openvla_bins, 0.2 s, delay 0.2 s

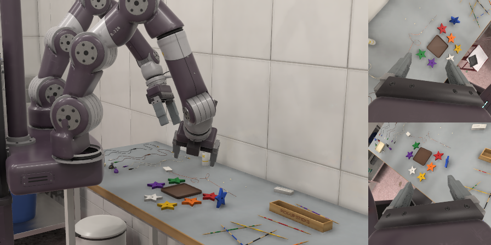R 29 90 1415, -2 55 83, 97 22 -12, 88. L -46 -5 1763, 34 93 -12, -40 2 -92, 87. Base. Camera 569, 0 -98 -21

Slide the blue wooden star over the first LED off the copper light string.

140 136 133 127 143 152 213 139 138 129 126 138 126 201 128 128 128
